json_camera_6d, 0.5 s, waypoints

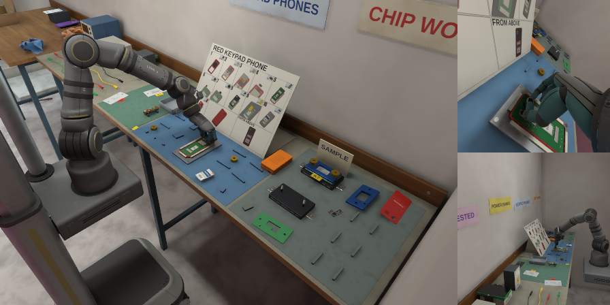R -73 -42 1129, 7 72 69, 70 45 -55, 4, tips 15 26 91, 15 49 92, 6 37 57. Base. Camera 704, 1 -78 -63
{"arm": {"position": [-0.073, -0.042, 1.129], "rotation": [0.709, -0.521, 0.475, 0.701, 0.452, -0.551], "gripper": 0.004, "thumb": [0.015, 0.026, 0.091], "index": [0.015, 0.049, 0.092], "middle": [0.006, 0.037, 0.057]}, "base": [0.000, 0.000, 0.000]}

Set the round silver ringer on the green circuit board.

{"arm": {"position": [-0.074, -0.036, 1.134], "rotation": [0.707, -0.539, 0.458, 0.702, 0.454, -0.549], "gripper": 0.000, "thumb": [0.015, 0.030, 0.089], "index": [0.016, 0.047, 0.090], "middle": [0.005, 0.037, 0.057]}, "base": [0.000, 0.000, 0.000]}
